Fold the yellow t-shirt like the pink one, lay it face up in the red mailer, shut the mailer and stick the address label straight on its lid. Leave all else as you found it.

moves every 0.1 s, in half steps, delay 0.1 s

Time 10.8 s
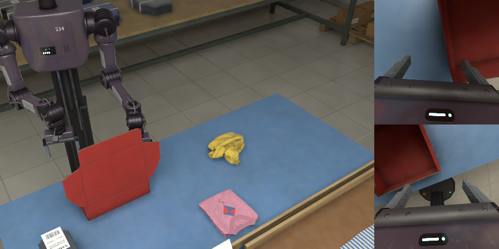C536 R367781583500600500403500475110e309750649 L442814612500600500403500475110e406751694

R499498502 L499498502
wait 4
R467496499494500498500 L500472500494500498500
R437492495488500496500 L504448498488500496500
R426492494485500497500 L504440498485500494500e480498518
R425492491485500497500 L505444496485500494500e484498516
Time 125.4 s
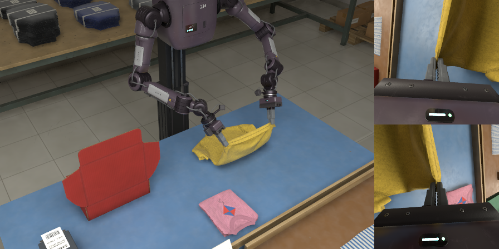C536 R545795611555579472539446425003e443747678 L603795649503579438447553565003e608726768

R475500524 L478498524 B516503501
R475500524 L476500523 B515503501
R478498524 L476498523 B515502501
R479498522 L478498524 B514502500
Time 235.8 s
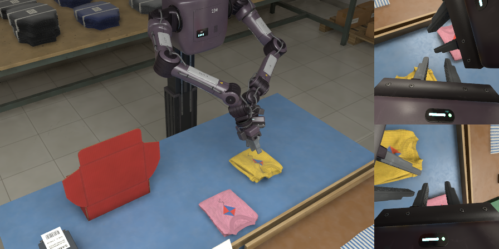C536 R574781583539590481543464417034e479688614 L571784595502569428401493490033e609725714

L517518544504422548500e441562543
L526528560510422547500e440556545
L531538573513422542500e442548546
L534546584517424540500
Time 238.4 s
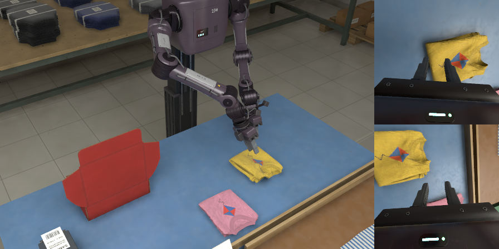C536 R571787591541590485544466417034e477691614 L583811644517597484535479408033e575751744

R478550560507494497500 L498514503
R479548558507494497503 L501512503
R479546558508494498500 L501512503
R478548560508494498500 L501514503
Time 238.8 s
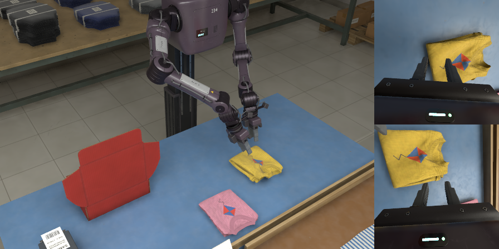C536 R567799603543590492547469417034e472697615 L583814644517597484535479408036e575751743

R478548560507496497500e493522507 L501514503
R480548561507494497500 L501512503
R481546559507494497500 L501512503
R478548560509494497500 L499512502
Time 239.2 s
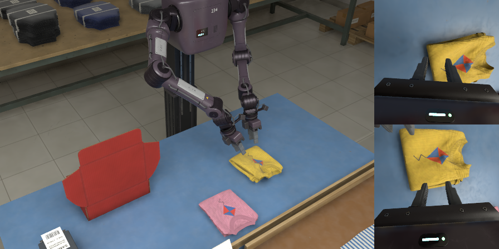C536 R562810616545589499551473418037e470702617 L583817644517597484535479408036e574751743

R478548560509494497500 L499512502
R480544554507496497500 L501512503
R488526533 L501506503
hold
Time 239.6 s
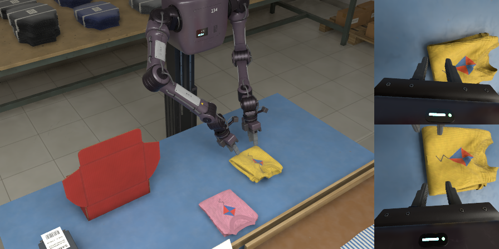C536 R557820628547588506553477418037e467709620 L583820644517597484535479408036e574751743

R501498503
hold
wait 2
R500512500 L500512500
R501524498 L501526498
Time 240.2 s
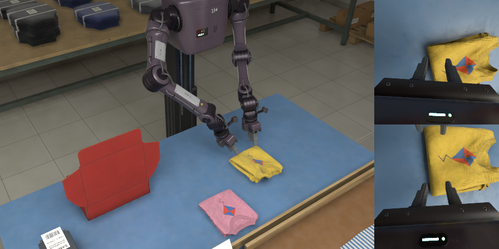C536 R557820628547588505553477418037e467710620 L583820644517597484535479408036e574751743

R503528499 L503528499
R502524501 L502524501
R500520500 L501522503
R499518502e517506504 L499520502
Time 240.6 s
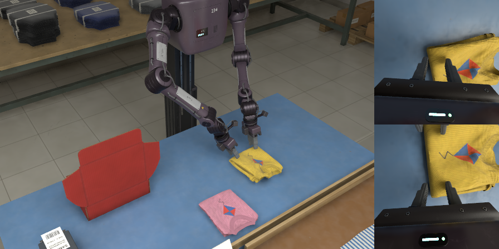C536 R558826627547588505553477418037e470713622 L583826644517597485535480408036e573751741

R498516503 L499518502
R502512501 L501516503
R501512503 L501512503
R501510503 L499510502
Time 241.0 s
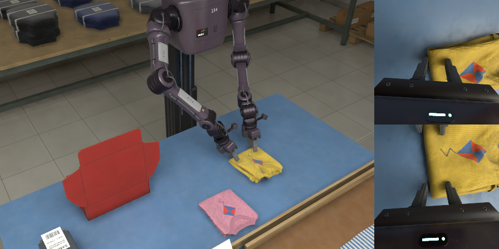C536 R558830627547588505553477418037e472714622 L583830644517597484535479408036e572750739

L499506502
R499500502
hold
hold
R500498500500500500495 L502498501498500499496
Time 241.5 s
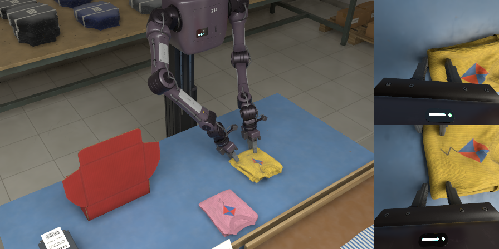C536 R558831627547588505553477418037e473715623 L583832644517597484535479408036e572750739

R501498498500500500490 L503498499498500499490
L503498499
R503498499500500500484 L502498497500500500490
R504498498 L502500497
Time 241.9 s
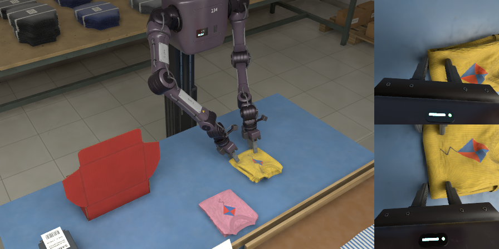C536 R558831627547588505553477418037e473715623 L583832643517597484534479409036e572750739

R504498498500500500490 L501500498500500500490
R501500498500500500494 L503498499
R501500498500500500490 L503498499500500500493
R501500498 L504500498
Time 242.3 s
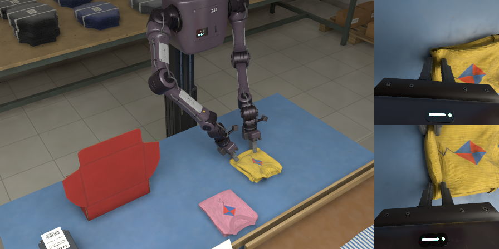C536 R559831626547588506553477418017e473715623 L584831643517597484534479409018e572750738

R501500498499500502496 L503500499500500500496
R501500498 L503500499
R503500499500500500495 L503500499
R504500498500500500495 L504500498
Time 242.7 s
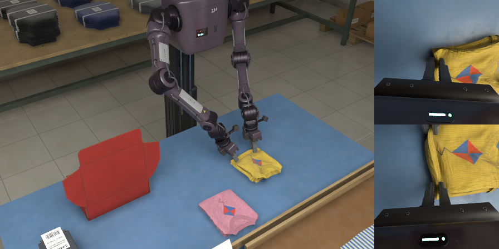C536 R559831625547588505553477418009e474715623 L584831642517597484535479409008e572750737

hold
R501500498 L501500498
hold
hold
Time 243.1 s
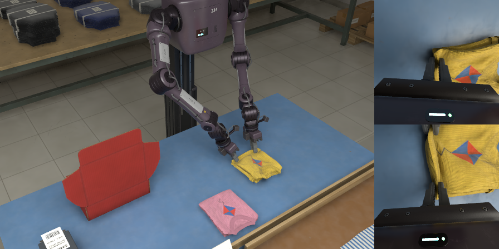C536 R560831625547588506553477418007e474715623 L585831641517597484535479409008e572750736

L501500503
hold
R500498500 L501498503
R501488498497500498500 L502486501497500498500
R501476498492500495500 L503476499493500496500
R503468499490500493500 L502470497492500495500
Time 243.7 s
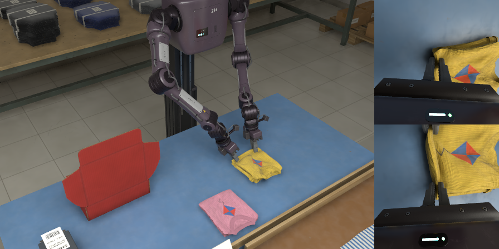C536 R560829624548588504553475419007e473715623 L585829641518597482534477409008e573750737

R502468497492500495500 L502468497490500493500
R505466496492500495500 L504466498490500493500e520500513
R505466496490500493500 L505466496492500495500e520498510
R505466496492500495500 L506466494492500495500e516498505
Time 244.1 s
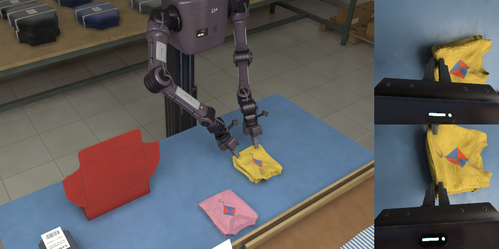C536 R561822623552586498552467421007e469712621 L586823640522594476533469411008e576750741

R504468493492500495500 L505466492492500495500e514498504
R507466493492500495500 L505466492492500495500e515498503
R505466492493500496500 L508466491492500495500e513496502
R508464491492500495500 L508466491493500496500e513496499
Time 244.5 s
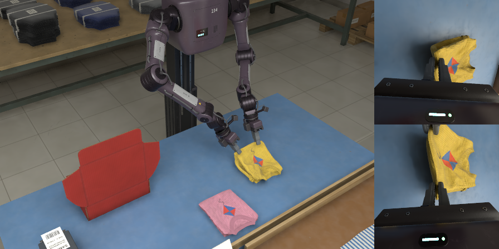C536 R562815621555583493550460423007e465709619 L587815638526592470532462413008e579750743

R509464489492500495500 L508466491493500496500
R509464487492500495500 L509466489492500495500
R508466488493500496500 L508466488492500495500
R503480495 L504478493
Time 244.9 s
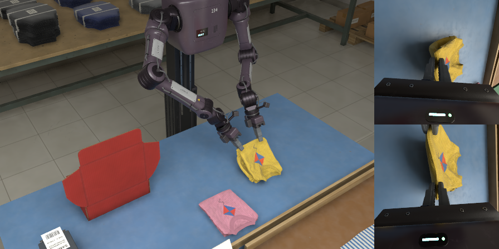C536 R564807618558580488549454426007e463705618 L589808635529589464530456415008e583749744

R503492499498500499500
L501500503
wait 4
R499498504
hold
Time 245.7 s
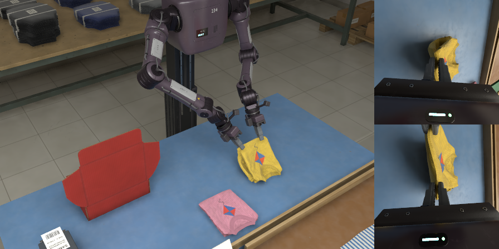C536 R564806618559580487548453426007e462705618 L589806634530588464530455416008e584749743

hold
hold
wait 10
Le517494496
Le529490495
